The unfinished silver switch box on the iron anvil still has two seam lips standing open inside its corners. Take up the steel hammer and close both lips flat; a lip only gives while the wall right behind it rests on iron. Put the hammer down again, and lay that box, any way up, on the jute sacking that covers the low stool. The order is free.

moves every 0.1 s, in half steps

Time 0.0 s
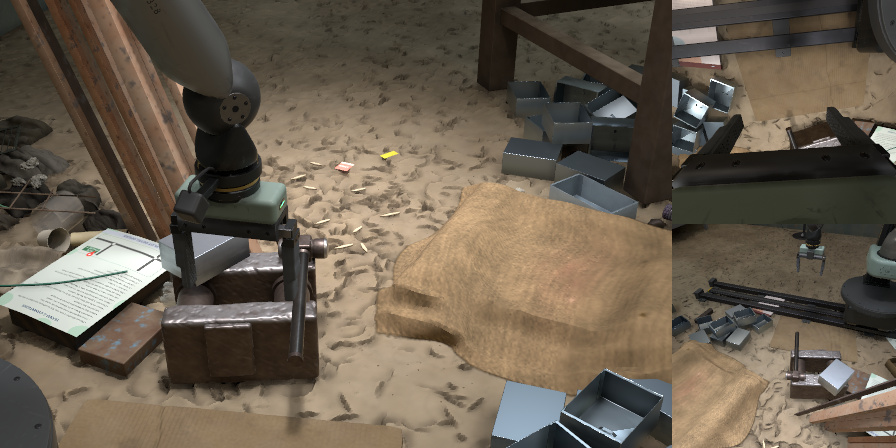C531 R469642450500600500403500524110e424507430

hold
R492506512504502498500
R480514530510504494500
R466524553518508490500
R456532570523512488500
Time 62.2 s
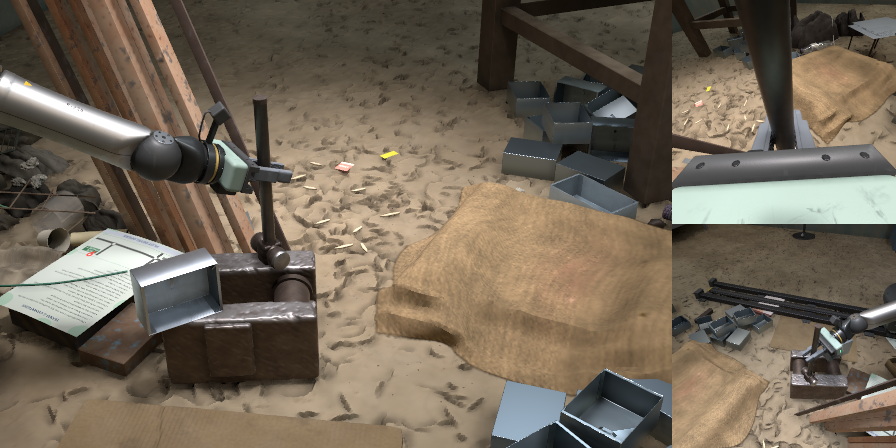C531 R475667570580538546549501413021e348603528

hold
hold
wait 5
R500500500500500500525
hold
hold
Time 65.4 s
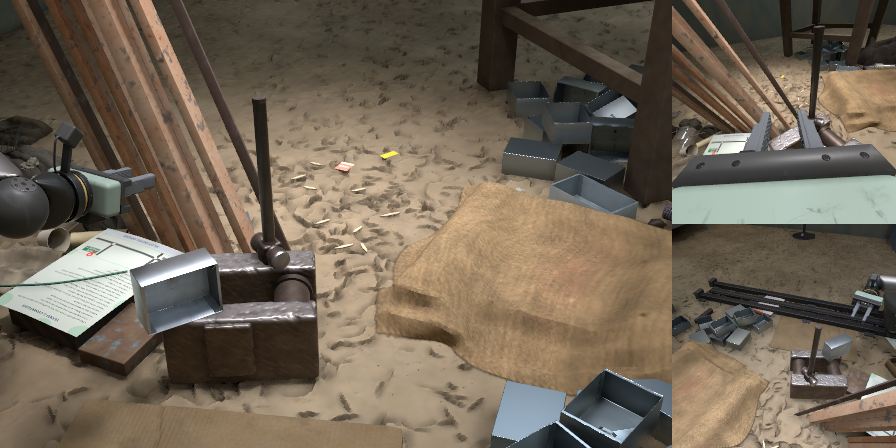C531 R423648533546527585588500452033e328604536

hold
hold
B500499500
B500490500
B500476500
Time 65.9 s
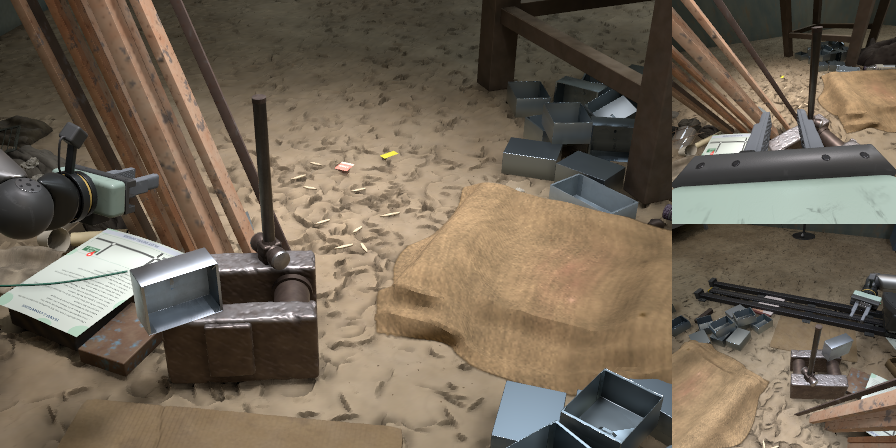C531 R426648532546527585588500452033e330604536

B500461500
B500451499
B500445499
B500446499
B501452500
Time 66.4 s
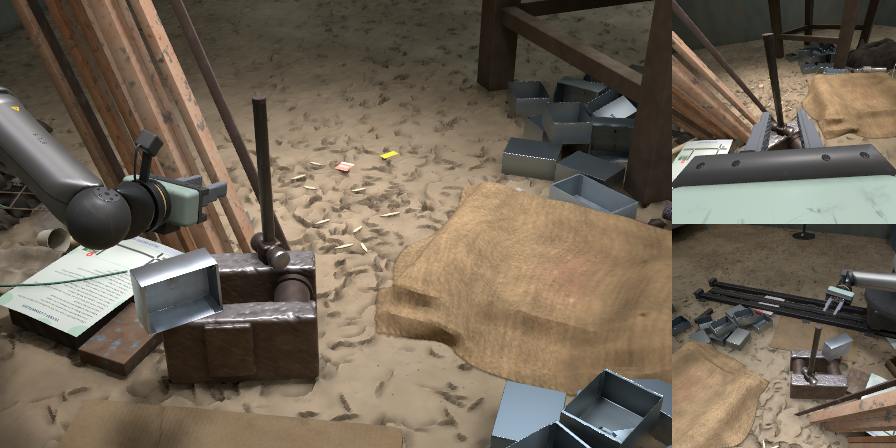C531 R453648525546527585588500452033e356604529

B501462500
B500476500
hold
hold
hold
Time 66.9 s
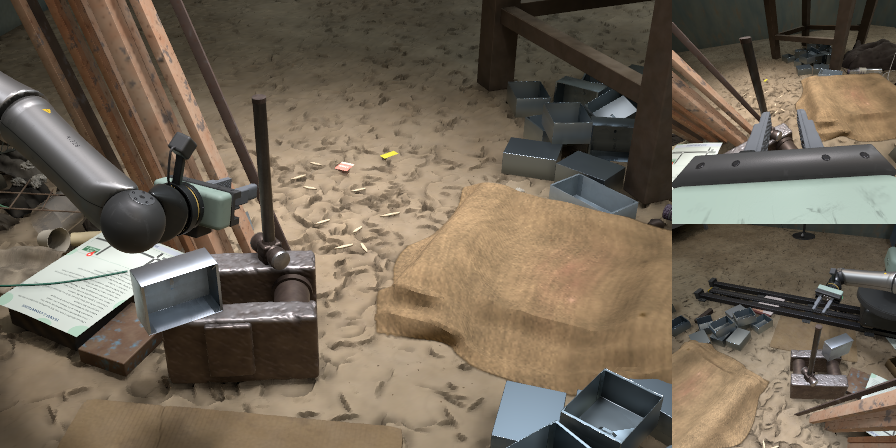C531 R462648524546527585588500452033e367604527

hold
hold
hold
R500506500
R500520500e500518500
R500536500e500536500
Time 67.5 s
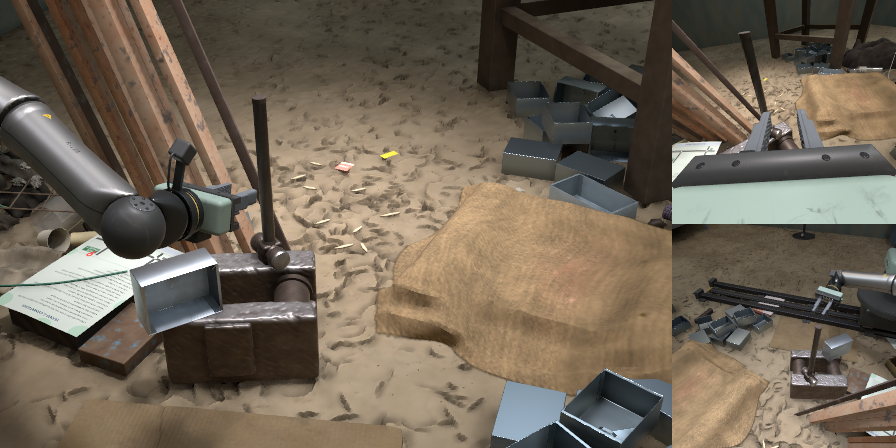C531 R462651524546527585588500452033e367606527

R500544500e500544500
R500546500e500544500
R500542500e500542500
R500528500e498534501
R500512500e500520500
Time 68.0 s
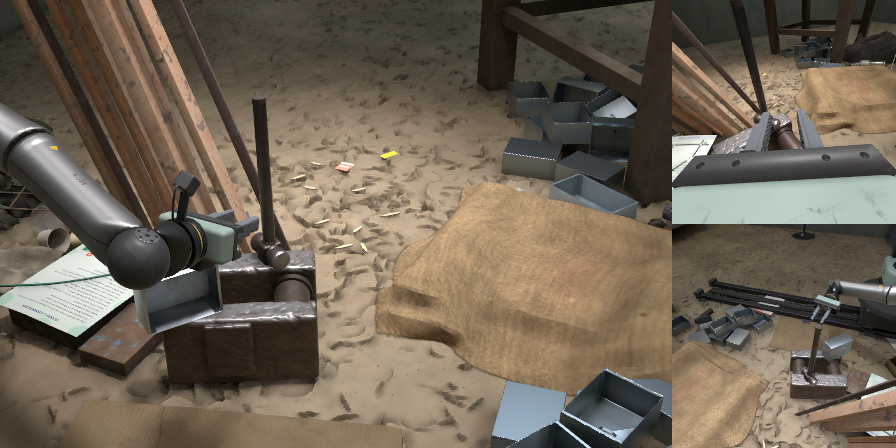C531 R462662523546527585588500452033e367617527

Re502506499
hold
hold
hold
R497508499502492499500
R494514500504482500500
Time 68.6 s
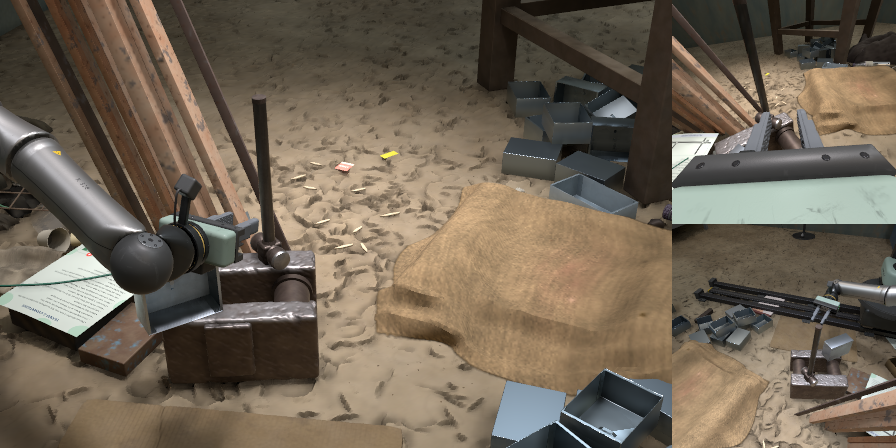C531 R461663523542526587590500456033e368619526

R491520499504474500500e545522477
R491524499506468500500e560510473
R492524497506470500500e567488474
R494520496504476500500e594424472
R493516499504476500500e611386460
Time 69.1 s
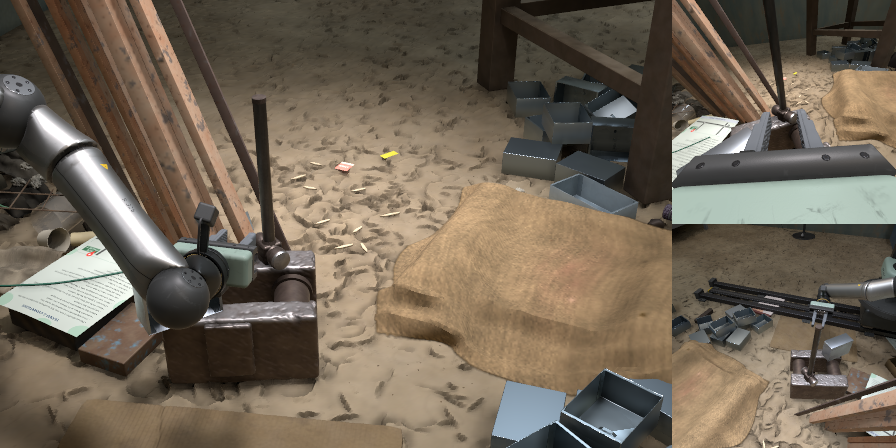C531 R459669523519520596598502480033e386615520

R490514502506470500500e610406441
R487520499506466500500e594446433
R488524496506464498500e581472430
R487526495506462498500e568494433
R488528496506464500500e555512438
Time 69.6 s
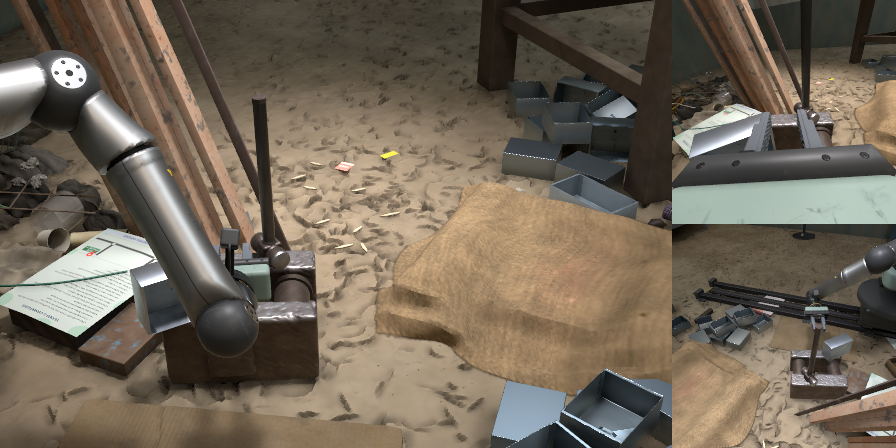C531 R456674523491514599600501509033e410601502

R488534498507466501500e542522444
R487540501507468501500e533542449
R486548504507472501500e523554456
R484554509508474503500e522558450
R485558511509476505500e519564442
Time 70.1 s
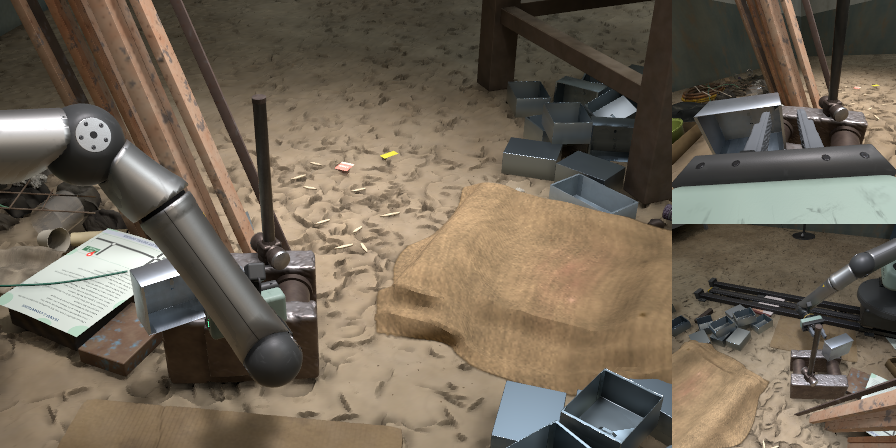C531 R452687524460504591592501540033e420613487

R489550509508480503500e514562444
R492538508505486502500e511550452
R496522506503492501500
hold
R500500500
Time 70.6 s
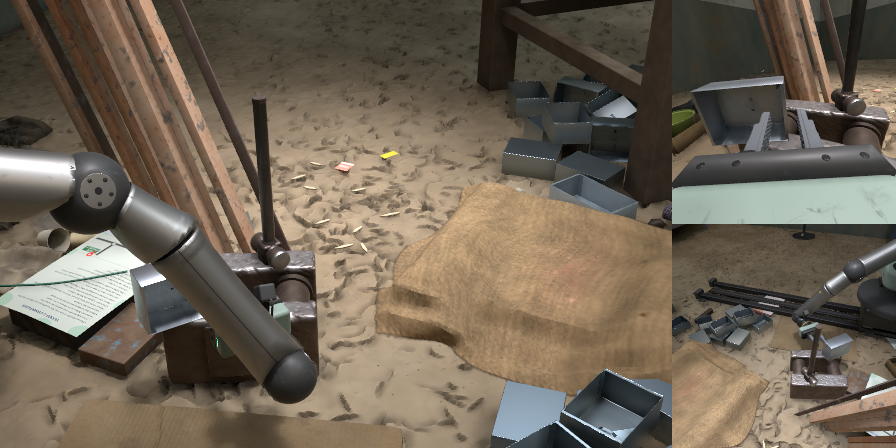C531 R450694525451500587587500549033e422624477

hold
hold
R496500510e501494502
R488500524e503488503
R484500530e505486502
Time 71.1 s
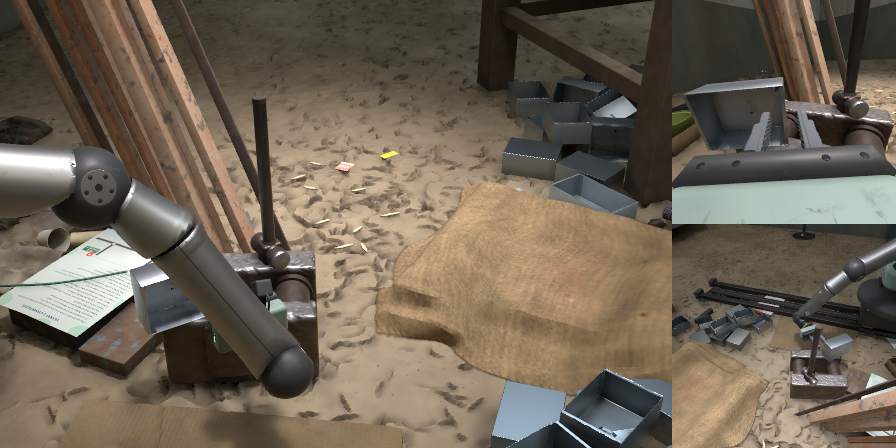C531 R449694529451500587587500549033e422623478

R484500530e503486503
R484500530e503486503
R484500530502500499500e501488502
R489500520e502494499
hold
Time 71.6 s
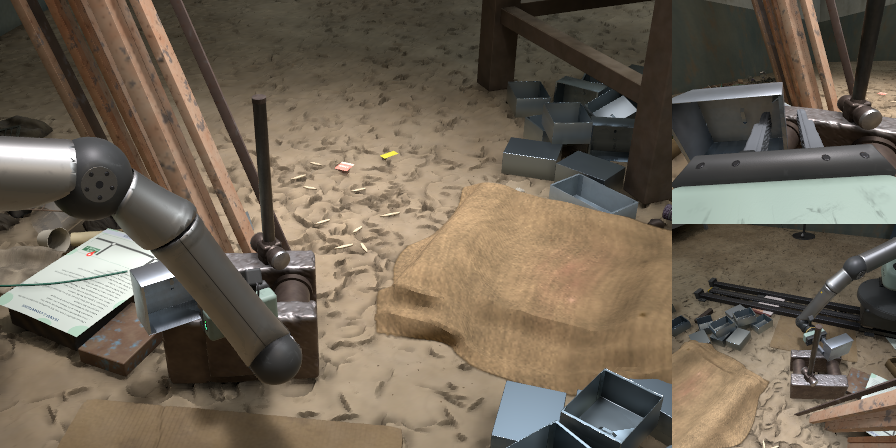C531 R445694536451500587587500549033e423620478

hold
R500500500500500500467
hold
hold
hold
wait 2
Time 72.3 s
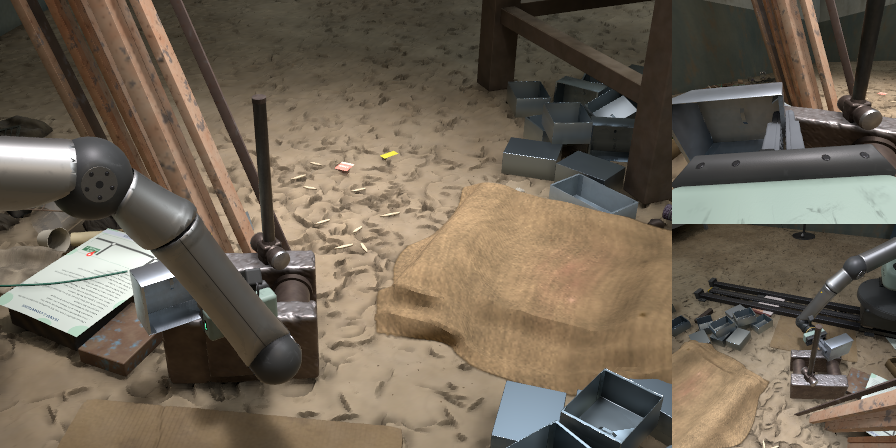C531 R445694536451500587587500549004e423620478

R500490500
R499480498498500501500
R500472500496502506500
R500472500495504513500
R503480501492504523500
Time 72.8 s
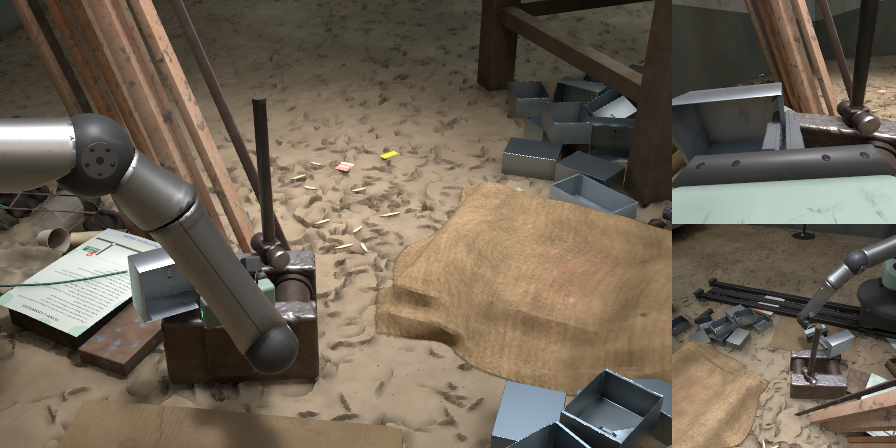C531 R445689536453500588588507546004e424613480

R504490500488506529500
R504494498485508532500
R502496499485508532500
R502496499485508532500
R502494499485510532500
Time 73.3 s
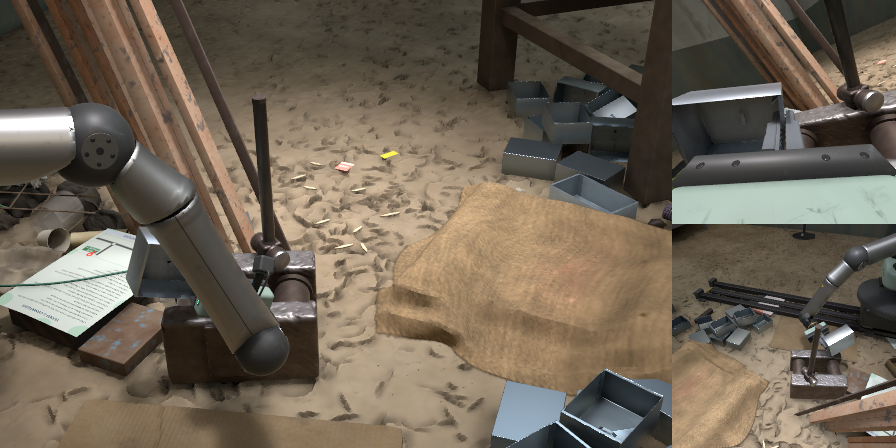C531 R446687536460500592584539536004e424609480

R502496499485510532500
R502498499488508533500
R503498501490508532500
R503500501490508532500
R502500499490508534500
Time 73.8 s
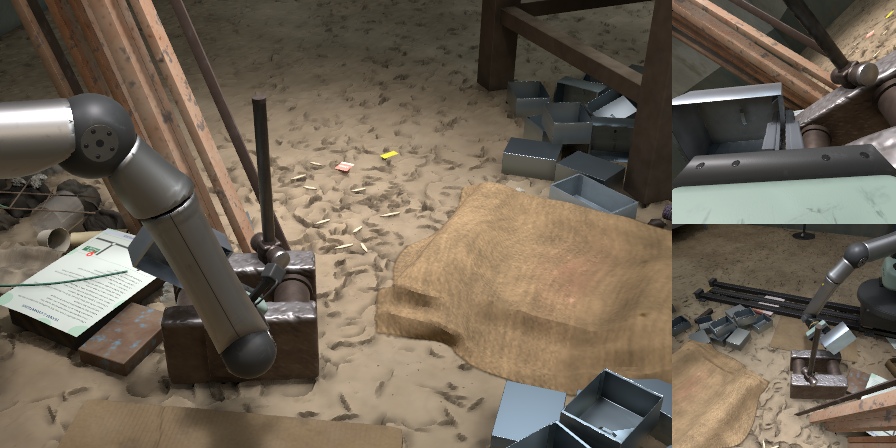C531 R446687536469499595570568524004e425606479

R502500499490508534500
R502500499490508532500
R502500499490508532500
R504500498492508534500
R504500498492508534500
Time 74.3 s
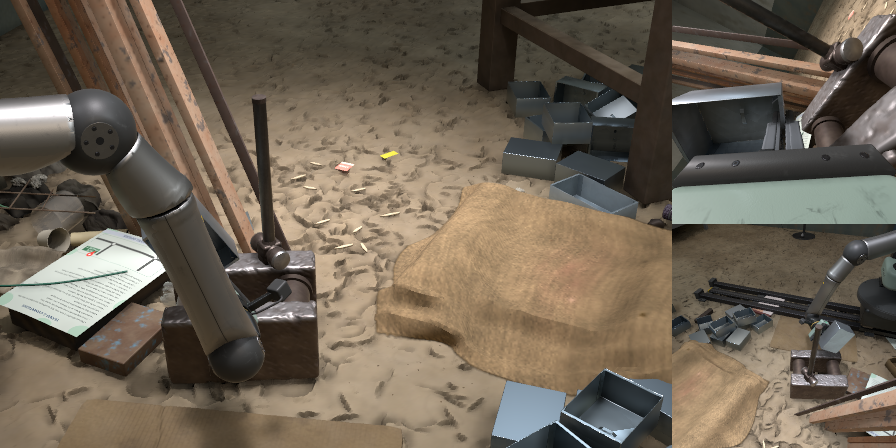C531 R447688535477499597546588512004e426604478

R502498499492508534500
R502498499495508535500
R502500499495508535500
R502502499494508533500
R502500499494508533500
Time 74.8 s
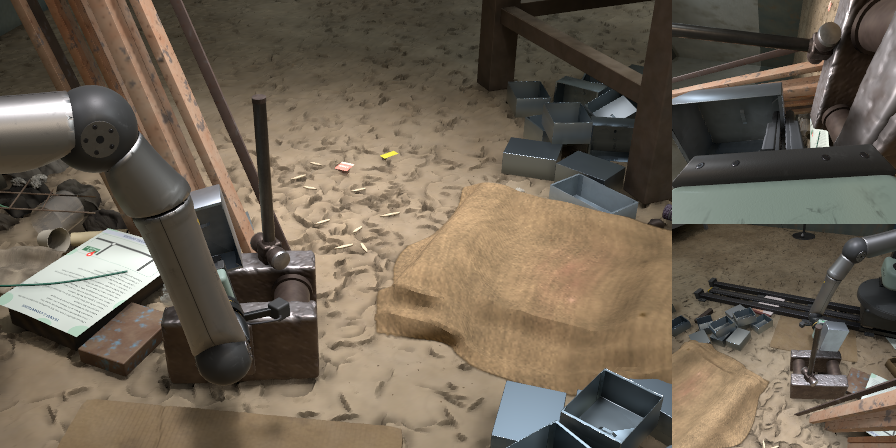C531 R447688535485499599515599503004e427603476

R502500499495508535500
R502500499497508534500
R504498498497508534500
R504498498497508534500
R502500499499508533500
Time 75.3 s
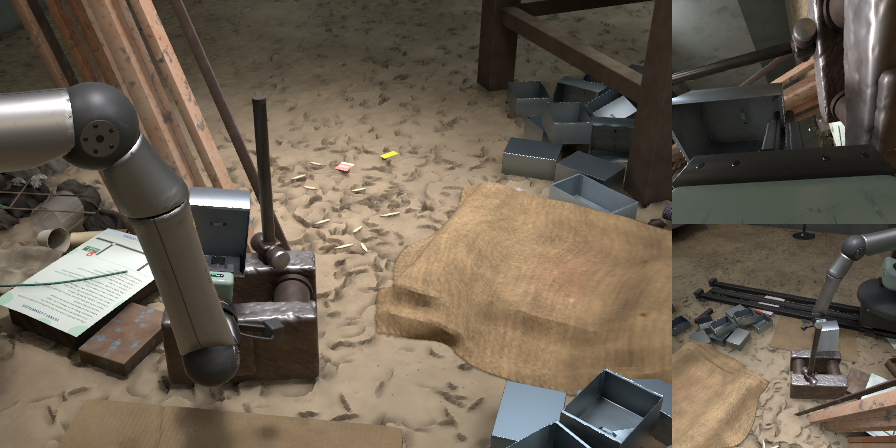C531 R448688535493500600482598499004e428601474

R502500499501510534500
R502500499499510535500
R504500498499508533500
R502500499500508532500
R501500497501508534500
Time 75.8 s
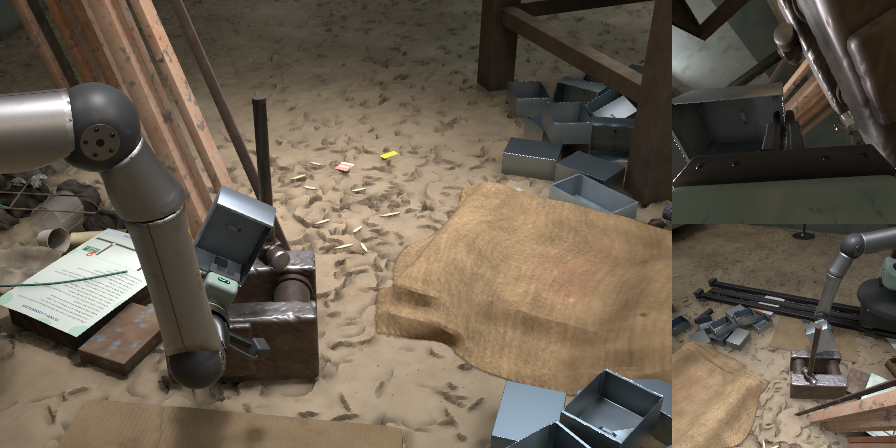C531 R449688535502499600450587502004e429600472

R504498498503508533500
R504498498503508533500
R501500497503508533500
R502500499503508533500
R502500499503508533500
